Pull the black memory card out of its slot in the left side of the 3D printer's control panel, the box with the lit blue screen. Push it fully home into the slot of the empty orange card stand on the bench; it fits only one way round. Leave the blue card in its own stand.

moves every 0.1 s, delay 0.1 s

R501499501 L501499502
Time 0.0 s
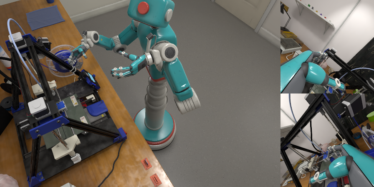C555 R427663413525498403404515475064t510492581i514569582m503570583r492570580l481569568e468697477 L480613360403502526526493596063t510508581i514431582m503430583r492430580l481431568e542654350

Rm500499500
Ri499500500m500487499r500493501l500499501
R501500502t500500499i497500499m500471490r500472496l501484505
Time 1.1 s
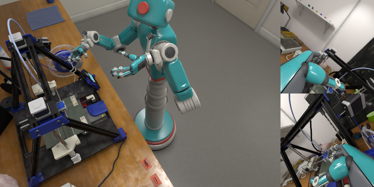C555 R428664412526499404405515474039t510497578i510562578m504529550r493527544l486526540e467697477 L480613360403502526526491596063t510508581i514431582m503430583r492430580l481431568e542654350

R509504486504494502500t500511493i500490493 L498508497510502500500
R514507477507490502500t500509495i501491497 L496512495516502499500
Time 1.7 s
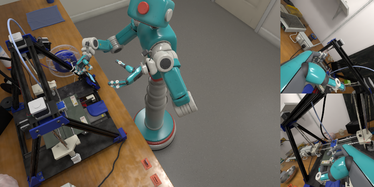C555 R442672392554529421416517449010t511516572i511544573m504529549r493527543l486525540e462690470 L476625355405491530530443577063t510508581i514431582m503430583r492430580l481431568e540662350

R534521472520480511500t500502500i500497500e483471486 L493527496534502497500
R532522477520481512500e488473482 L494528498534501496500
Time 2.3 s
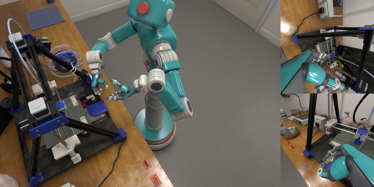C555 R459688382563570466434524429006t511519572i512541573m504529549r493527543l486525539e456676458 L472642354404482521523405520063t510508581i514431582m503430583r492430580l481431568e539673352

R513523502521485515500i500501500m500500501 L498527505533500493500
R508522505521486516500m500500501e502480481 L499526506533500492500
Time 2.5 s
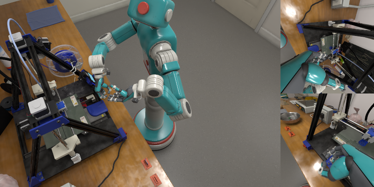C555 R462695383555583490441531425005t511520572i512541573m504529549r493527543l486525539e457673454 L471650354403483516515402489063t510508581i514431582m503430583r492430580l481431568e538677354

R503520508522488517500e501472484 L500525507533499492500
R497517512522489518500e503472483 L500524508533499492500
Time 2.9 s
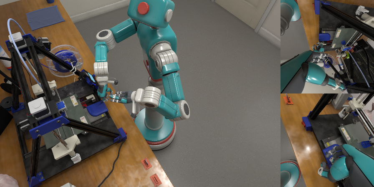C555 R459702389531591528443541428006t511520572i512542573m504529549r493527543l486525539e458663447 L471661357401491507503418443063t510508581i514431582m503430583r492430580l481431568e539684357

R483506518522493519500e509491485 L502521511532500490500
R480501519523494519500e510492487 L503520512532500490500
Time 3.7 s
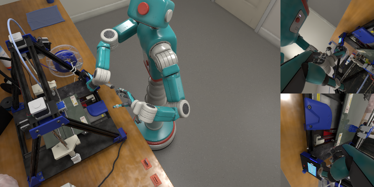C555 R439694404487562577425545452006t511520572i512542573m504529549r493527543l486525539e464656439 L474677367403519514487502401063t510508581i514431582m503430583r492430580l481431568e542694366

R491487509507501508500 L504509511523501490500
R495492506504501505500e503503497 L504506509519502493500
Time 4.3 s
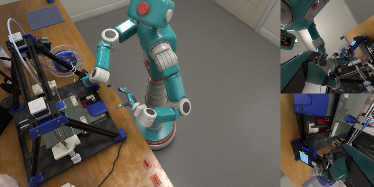C555 R437691406484556581421542455006t511520572i512542573m504529549r493527543l486525539e464655438 L475680371406526522486531406063t510508581i514431582m503430583r492430580l481431568e544697370

hold
hold
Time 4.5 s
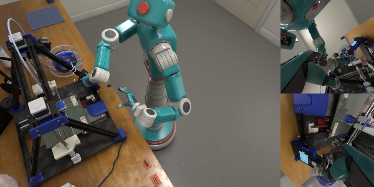C555 R437691406484556581421542455006t511520572i512542573m504529549r493527543l486525539e464655438 L475680371406526522486531406063t510508581i514431582m503430583r492430580l481431568e544696370

hold
R501500503
R502499504 L501499503
R502499504
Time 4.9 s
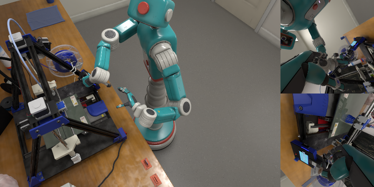C555 R437691407484556581421542455006t511520572i512542573m504529549r493527543l486525539e464655439 L475680371406526522486531406063t510508581i514431582m503430583r492430580l481431568e544696370

hold
hold
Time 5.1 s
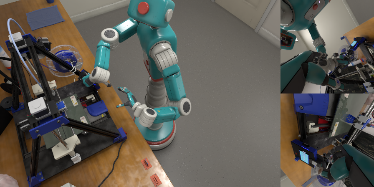C555 R437691407484556581421542455006t511520572i512542573m504529549r493527543l486525539e464655439 L475680371406526522486531406063t510508581i514431582m503430583r492430580l481431568e544696370

hold
R501503502e501502498 L501502501e503500496
R501511502e501505497 L501510501e506503494
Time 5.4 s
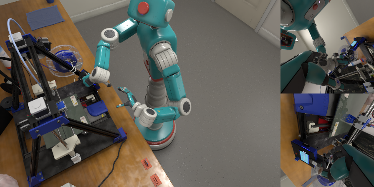C555 R437691407484556581421542455006t511520572i512542573m504529549r493527543l486525539e464656439 L475680371406526522486531406063t510508581i514431582m503430583r492430580l481431568e545696369

R501518502e501511497 L501518502e507509494
R501524502e500517497 L500524502e505514496
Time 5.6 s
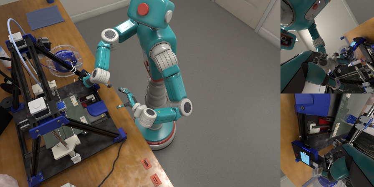C555 R437694407484556581421542455006t511520572i512542573m504529549r493527543l486525539e464658438 L475683371406526522486531406063t510508581i514431582m503430583r492430580l481431568e547698368

R501525502e500519497 L500525501e504516497
R501522502e500518497 L501522501e503516497
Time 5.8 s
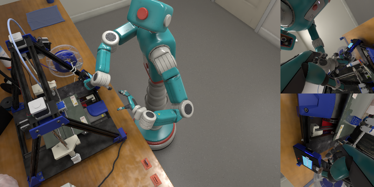C555 R437702407484556581421542455006t511520572i512542573m504529549r493527543l486525539e463662438 L475691371406526522486531406063t510508581i514431582m503430583r492430580l481431568e548702368

R502519502e499517498 L501519501e502516497
R501518502500500500500e499517498 L501518502e501516497
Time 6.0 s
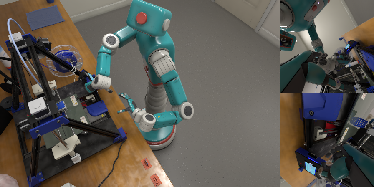C555 R437705407484556581421542455006t511520572i512542573m504529549r493527543l486525539e463665438 L475694371406526522486531406063t510508581i514431582m503430583r492430580l481431568e548705367

R501517502e499516498 L501517502e501515497
R501513502e499513498 L501513501e501513496
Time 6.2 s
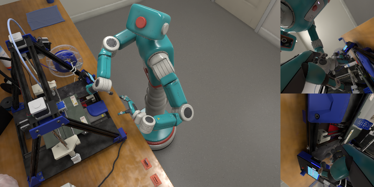C555 R437709407484556581421543455006t511520572i512542573m504529549r493527543l486525539e462668438 L475698371406526522486531406063t510508581i514431582m503430583r492430580l481431568e549709367

Re500507499 L501506501e501507495
Le501502497
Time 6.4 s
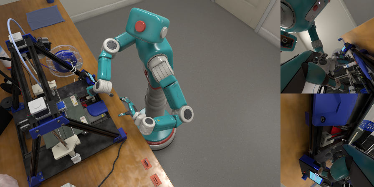C555 R437712407484556581421543455006t511520572i512542573m504529549r493527543l486525539e462670438 L475701371406526522486531406063t510508581i514431582m503430583r492430580l481431568e549711366

hold
hold
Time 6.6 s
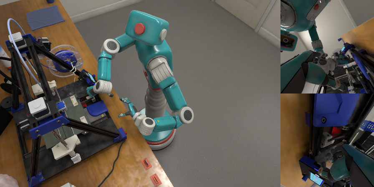C555 R437711407484556581421543455006t511520572i512542573m504529549r493527543l486525539e462670438 L475701371406526522486531406063t510508581i514431582m503430583r492430580l481431568e549711366

hold
hold
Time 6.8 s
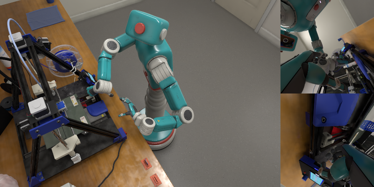C555 R437712407484556581421543455006t511520572i512542573m504529549r493527543l486525539e462670438 L475701371406526522486531406063t510508581i514431582m503430583r492430580l481431568e549711366

Lr500501500
Li501500500r500512501l500504502
Lm501500500r500532493l502522504
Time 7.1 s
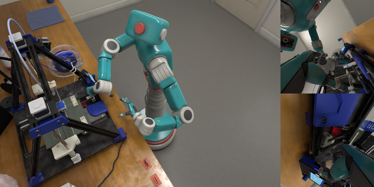C555 R437712407484556581421543455006t511520572i512542573m504529549r493527543l486525539e462670438 L475701371406526522486531406063t510508581i514431582m503430583r492433581l481432568e549711366

Li501500500r501541474l504539492
Li501500500m501500500r502528467l504537473
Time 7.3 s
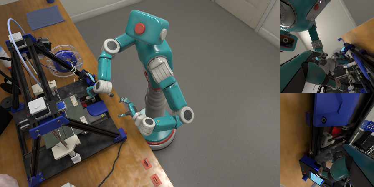C555 R437712407484556581421543455006t511520572i512542573m504529549r493527543l486525539e462670438 L475701371406526522486531406063t510508581i515431582m503430583r493469564l483465567e549711366

Lr501511475l504519469
L501499502r500501487
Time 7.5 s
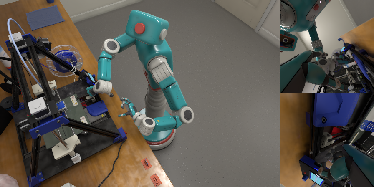C555 R437712407484556581421543455006t511520572i512542573m504529549r493527543l486525539e462670438 L475701371406526522486531406063t510508581i516431582m504430583r493474548l486475543e549711366

Lr500500495l500498494
Lr500500497l500499498
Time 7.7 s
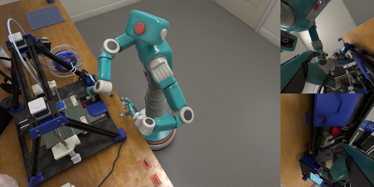C555 R437712407484556581421543455006t511520572i512542573m504529549r493527543l486525539e462670438 L475701371406526522486531406063t510508581i516431582m504430583r493473545l486474541e549711366

R501500504 Ll500500499
R500500507
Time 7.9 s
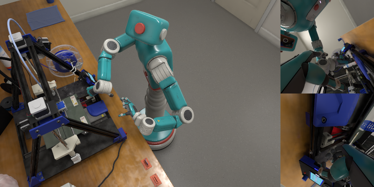C555 R437712407484556581421543455006t511520572i512542573m504529549r493527543l486525539e462670438 L475701371406526522486531406063t510508581i516431582m504430583r493474544l486474540e549711366

R499500508
R499500507e495504504
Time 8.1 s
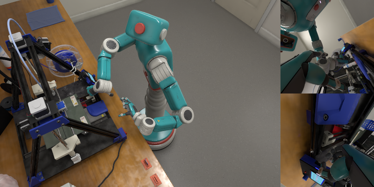C555 R436712408484556581421543455006t511520572i512542573m504529549r493527543l486525539e461669439 L475701371406526522486531406063t510508581i516431582m504430583r493474544l486474540e549711366

R499500507500499500500
R498500507
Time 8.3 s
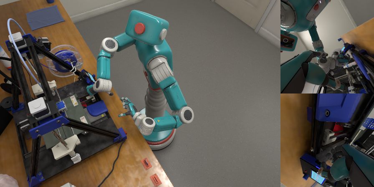C555 R436712410484556581422543455006t511520572i512542573m504529549r493527543l486525539e460670441 L475701371406526522486531406063t510508581i516431582m504430583r493474544l486474540e549711366

R498499507
R499499507
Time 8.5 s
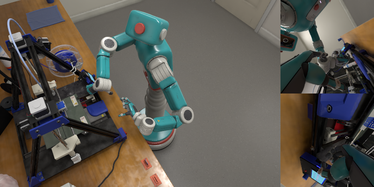C555 R435712411484556581422543455006t511520572i512542573m504529549r493527543l486525539e459670442 L475701371406526522486531406063t510508581i516431582m504430583r493474544l486474540e549711366

R499500507e496503503
R498500507e496505502
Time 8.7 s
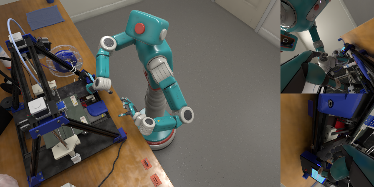C555 R435712412484556581422543455006t511520572i512542573m504529549r493527543l486525539e458670443 L475701371406526522486531406063t510508581i516431582m504430583r493474544l486474540e549711366

R498500507e497504502
R498499506e497503502
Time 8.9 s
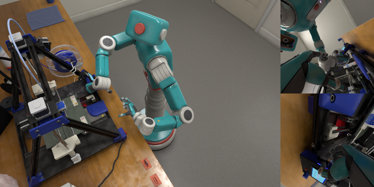C555 R435712413484556581422543455006t511520572i512542573m504529549r493527543l486525539e457670444 L475701371406526522486531406063t510508581i516431582m504430583r493474544l486474540e549711366

R498499507e498505503
R498500507500500500500
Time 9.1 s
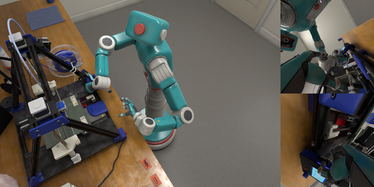C555 R434712413484556581422543455005t513520571i512542573m504529549r493527543l486525539e456671445 L475701371406526522486531406063t510508581i516431582m504430583r493474544l486474540e549711366

R501500502t498500501
R501500501
